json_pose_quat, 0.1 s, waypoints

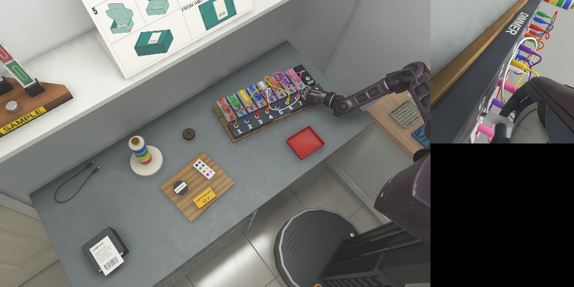R 551 -347 72, 72 -58 -37, 63 78 0, 0, tips 13 30 90, 15 47 92, 6 38 53, -8 36 47, -18 35 43. Base. Camera 329 533 1261, 28 -32 -91, -77 -64 -2
{"arm": {"position": [0.551, -0.347, 0.072], "rotation": [0.528, 0.275, 0.782, -0.185], "gripper": 0.000, "thumb": [0.013, 0.030, 0.090], "index": [0.015, 0.047, 0.092], "middle": [0.006, 0.038, 0.053], "ring": [-0.008, 0.036, 0.047], "little": [-0.018, 0.035, 0.043]}, "base": [0.000, 0.000, 0.000]}

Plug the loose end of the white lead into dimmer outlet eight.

{"arm": {"position": [0.549, -0.350, 0.069], "rotation": [0.527, 0.275, 0.783, -0.186], "gripper": 0.001, "thumb": [0.018, 0.053, 0.073], "index": [0.022, 0.023, 0.073], "ring": [-0.009, 0.035, 0.047]}, "base": [-0.001, 0.000, 0.000]}
